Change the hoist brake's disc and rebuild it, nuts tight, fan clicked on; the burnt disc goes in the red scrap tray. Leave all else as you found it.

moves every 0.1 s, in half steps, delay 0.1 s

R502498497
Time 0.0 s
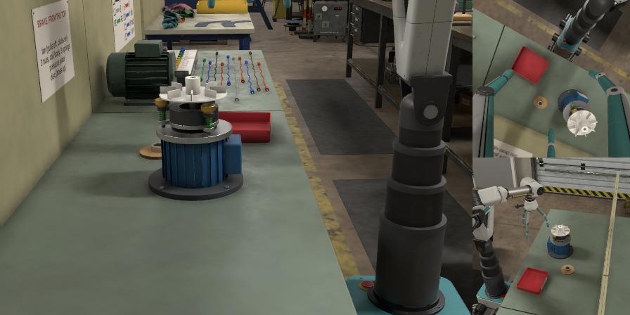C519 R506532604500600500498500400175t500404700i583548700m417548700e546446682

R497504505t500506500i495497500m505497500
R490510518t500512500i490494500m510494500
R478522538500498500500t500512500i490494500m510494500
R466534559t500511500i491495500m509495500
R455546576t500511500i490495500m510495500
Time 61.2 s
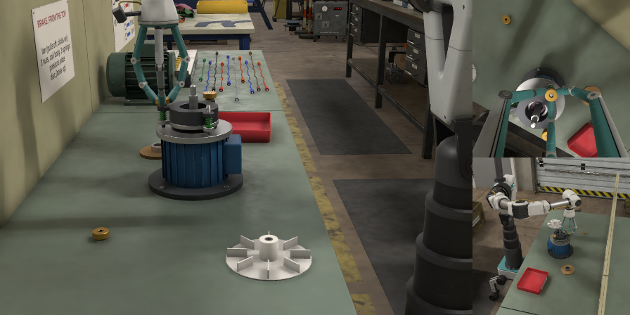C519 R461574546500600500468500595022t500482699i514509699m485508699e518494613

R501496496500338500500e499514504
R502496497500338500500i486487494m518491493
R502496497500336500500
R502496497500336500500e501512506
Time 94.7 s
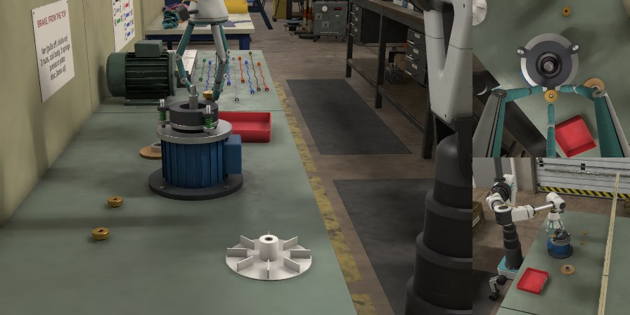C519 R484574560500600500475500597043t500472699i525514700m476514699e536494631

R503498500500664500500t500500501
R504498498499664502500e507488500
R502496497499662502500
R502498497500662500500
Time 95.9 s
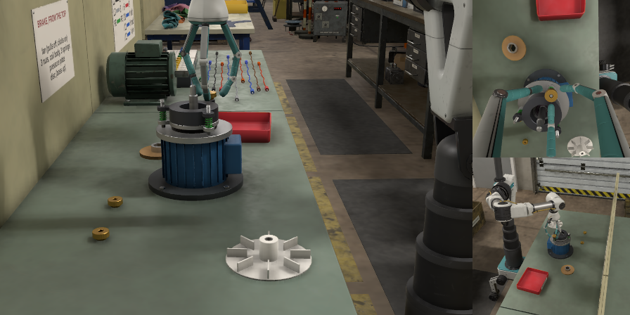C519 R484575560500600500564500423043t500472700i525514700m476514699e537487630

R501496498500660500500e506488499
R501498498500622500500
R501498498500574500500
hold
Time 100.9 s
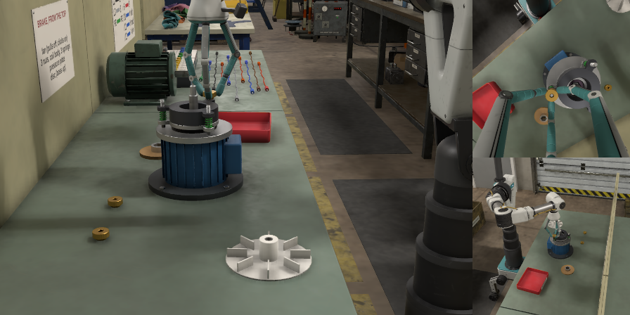C519 R484574560500600500404500472026t500482700i518509699m483510700e536497632

R502498497500654500500t500498500i502502500m498501500e504490501
R502498497500660500500t500491500i507504500m493504500
R502496497500662500500i506504500
R501498498500662500500m495503500e504492501
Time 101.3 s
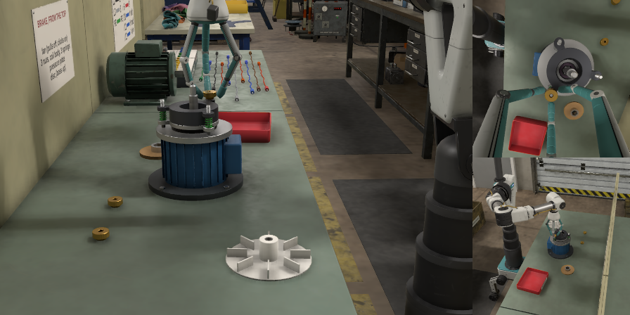C519 R484574560500600500416500555041t500473699i524513699m478513700e536496632

R501498498500662500500
R501498498502662501500
R502496497502662501500e504490501
R504498498502664501500
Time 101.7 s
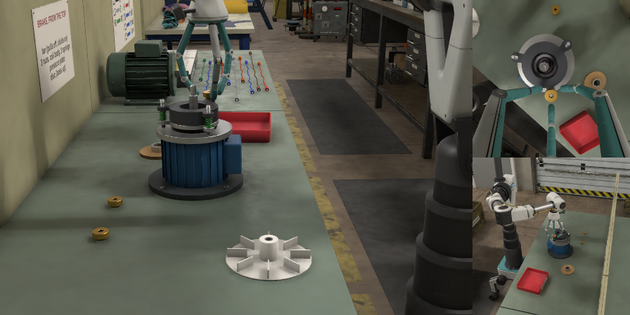C519 R484574560500600500490500600044t500472699i525514699m476514700e536494631

R504498498500664500500
R503498500499664502500e506490499
R501498498500662500500
R501498498500662500500
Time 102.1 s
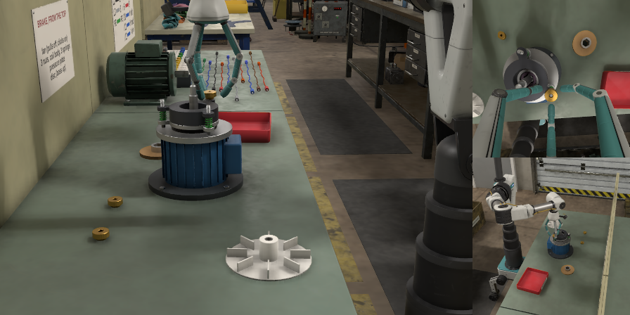C519 R484574560500600500572500569044t500472699i525514699m476514700e537492631

R502496497500662500500e504486498
R502496497502664501500
R502496497502664501500
R502498497500662500500e506486499
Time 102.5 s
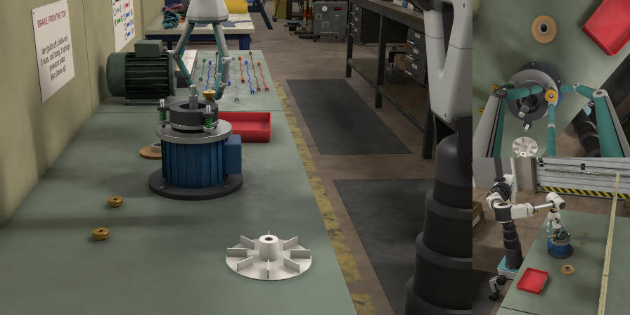C519 R484574560500600500599500487044t500472699i525514699m476514700e537490630

R501498498500662500500
R503498500500662500500
R504496498500664500500
R504498498500664500500e506488499
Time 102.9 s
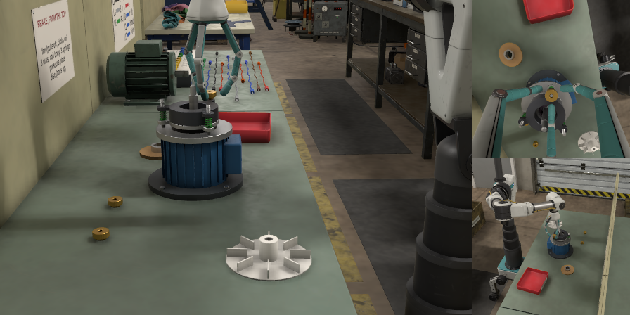C519 R485574560500600500552500414043t500472699i525514699m478515699e537487630

R501498498500656500500
R500498497500612500500m499500500
R501498498500564500500
hold
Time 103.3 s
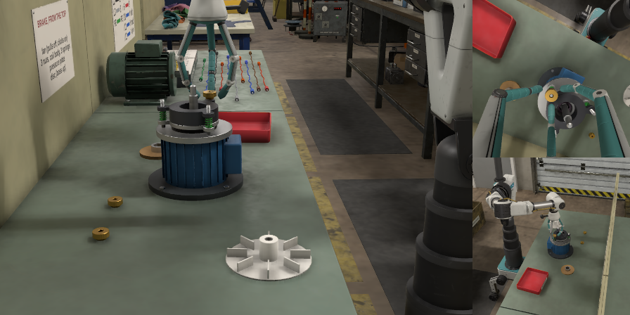C519 R484574560500600500486500401044t500472699i525514699m476514700e538485629

hold
hold
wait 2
Rt500505500i496498500m504497500
hold
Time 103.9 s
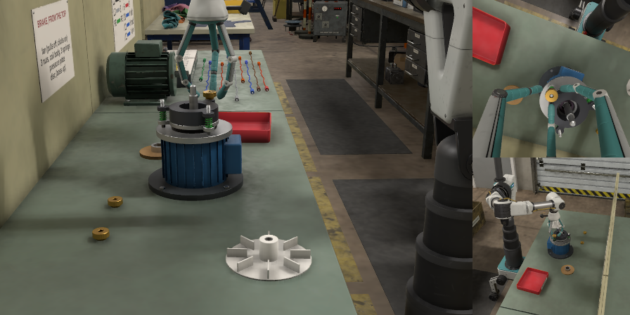C519 R484574560500600500482500402044t500472699i525514699m476514700e538485629

Rt500505500i496498500m504497500
Rt500505500i496498500m504498500
Rt500505500i497498500m504498500
R502496497502492501500t500505500i497498500m504498500
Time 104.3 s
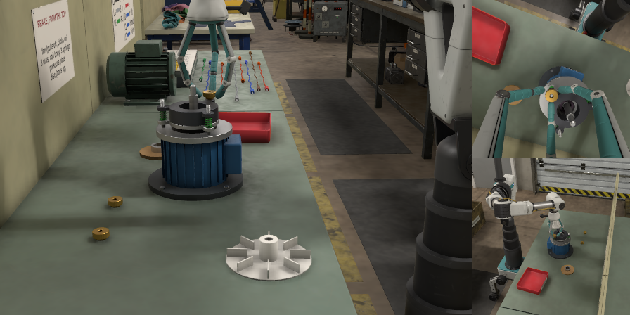C519 R484574560500600500482500402030t500480699i519511699m481511699e538485629

R502496497502450501500t500505500i497498500m504498500
R502496497500402500500t500501500i497498500m505497500e503510507
R502498497500364500500i496498501m500500499
R502498497500348500500t500505498i497498499m505498498
